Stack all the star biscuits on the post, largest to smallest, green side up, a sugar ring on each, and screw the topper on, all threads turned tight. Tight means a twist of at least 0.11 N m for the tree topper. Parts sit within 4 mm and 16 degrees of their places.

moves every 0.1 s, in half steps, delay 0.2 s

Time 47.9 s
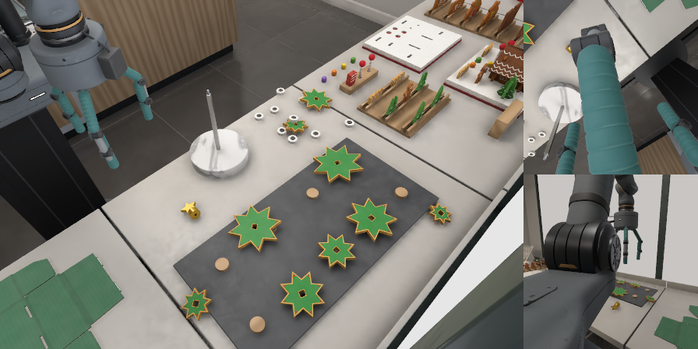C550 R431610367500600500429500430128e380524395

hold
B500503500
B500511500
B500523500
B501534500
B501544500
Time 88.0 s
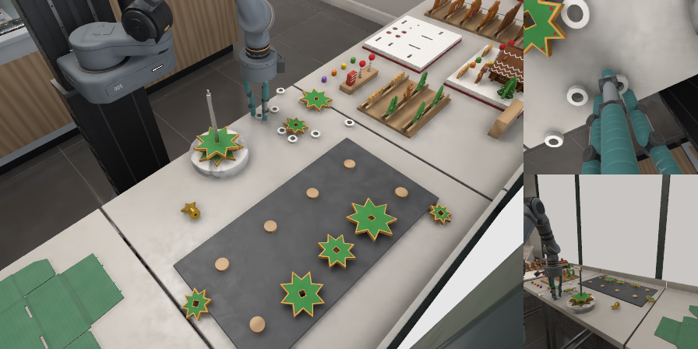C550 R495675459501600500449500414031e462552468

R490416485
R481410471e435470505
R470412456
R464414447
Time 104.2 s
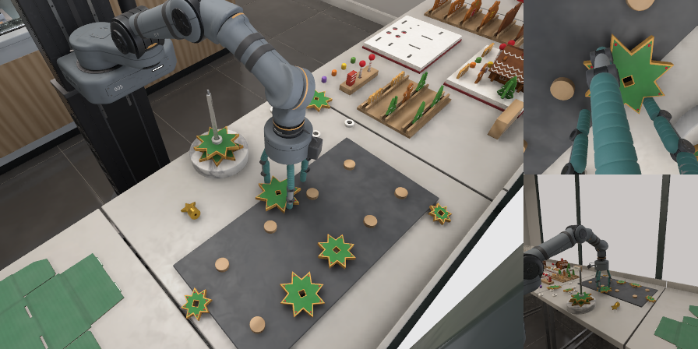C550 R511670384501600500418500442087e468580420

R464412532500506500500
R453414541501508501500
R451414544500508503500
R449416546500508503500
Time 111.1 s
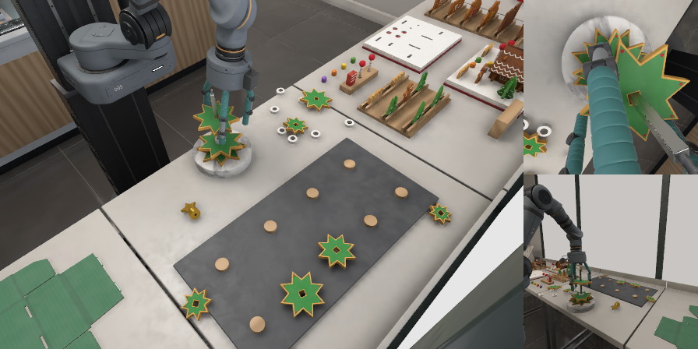C550 R473653420484599495412484455098e446547454

hold
R500500500500500500497
hold
hold
hold
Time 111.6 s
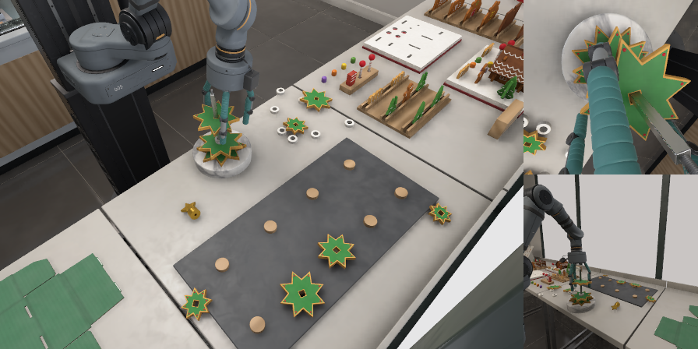C550 R473653420485599496412484454098e446547454

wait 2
R499502501506502503500
R497504503510502507497
R496504502512502508500
R497504500509502508500
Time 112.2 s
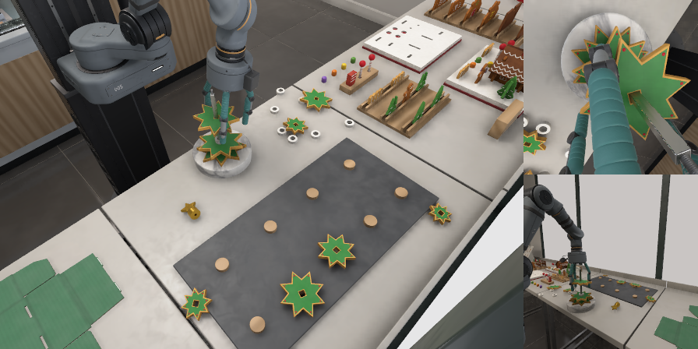C550 R473653421484599497412484455095e447547453

R499502499506502505500
hold
hold
R501500499500498500496
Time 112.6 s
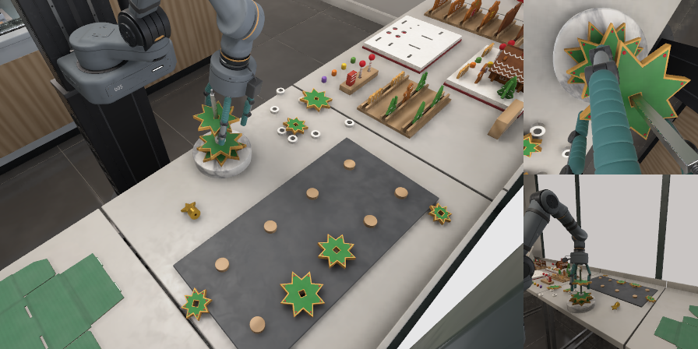C550 R472654421478597504412482455093e450550448

hold
R501500499500498500494
hold
hold
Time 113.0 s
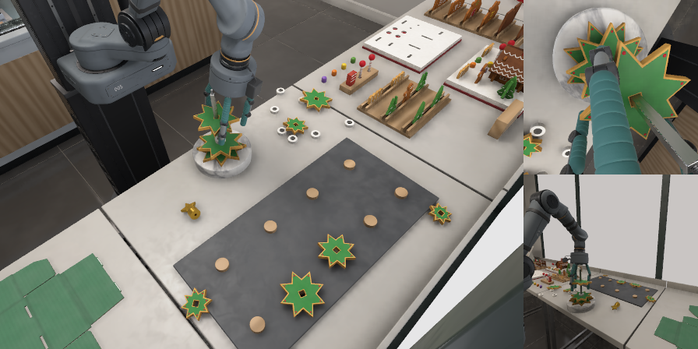C550 R472654421478598504412482456090e450550448

R500500500
hold
R500500500501498501507
hold
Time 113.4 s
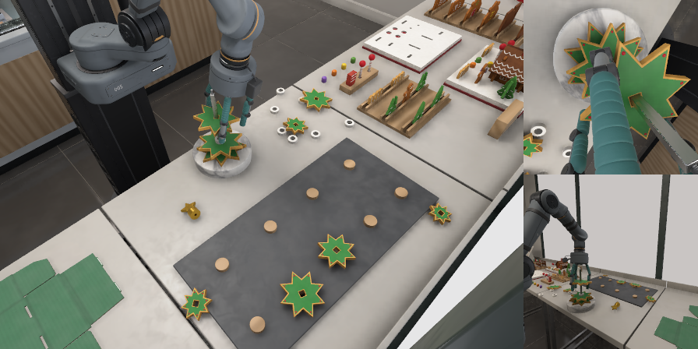C550 R472654421479598504412482456087e450550449

hold
hold
hold
R501500499500498497500
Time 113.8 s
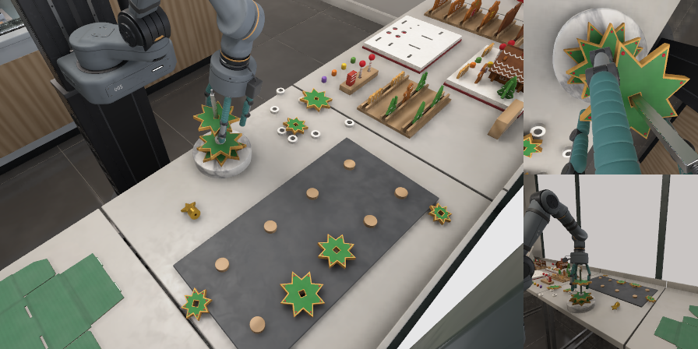C550 R472654421478598504412482456087e450550448

R503500497498498496500
R503500497496498496500
R503500497494498495500
R501500499496498496500
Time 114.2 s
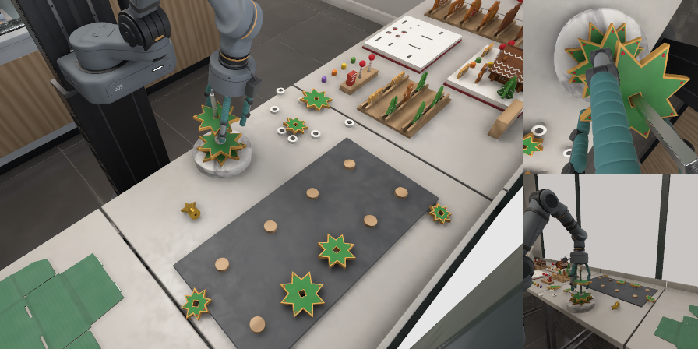C550 R472654421480598503412483456087e449549449

R500500497497500497500
hold
hold
hold
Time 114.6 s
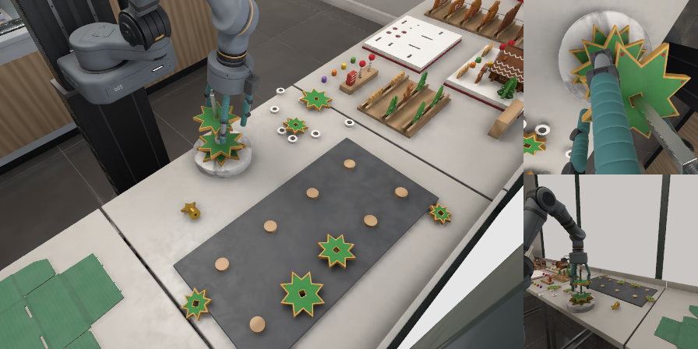C550 R473654420483599500412485456086e447548451

R501500499497498494510
R503500500494498492500
R503498500494498492500
R504498498494498492489
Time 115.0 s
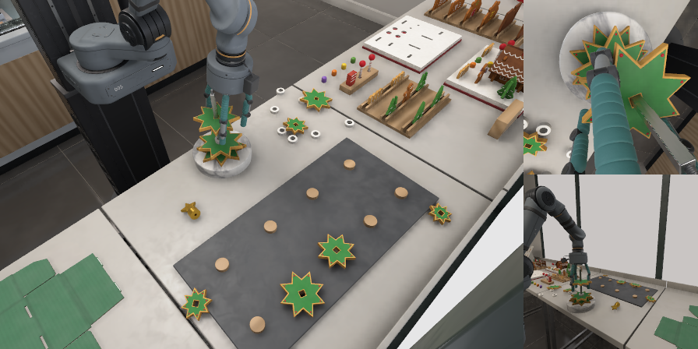C550 R473654420486599498411486456091e446547453

R501498499
R500496500
R500494497
R501488499
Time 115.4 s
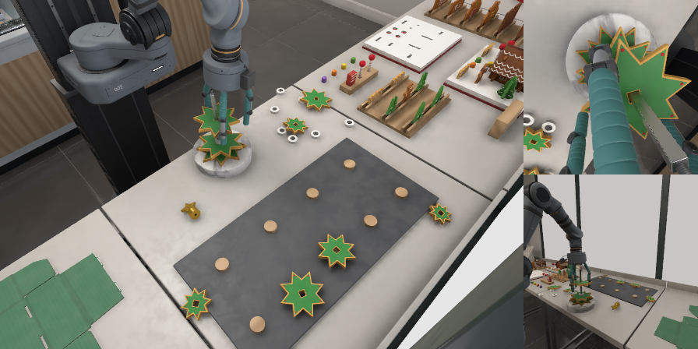C550 R473654420490599494411489456091e444546455

R501484499
R499500501
R499502501499500501500
hold
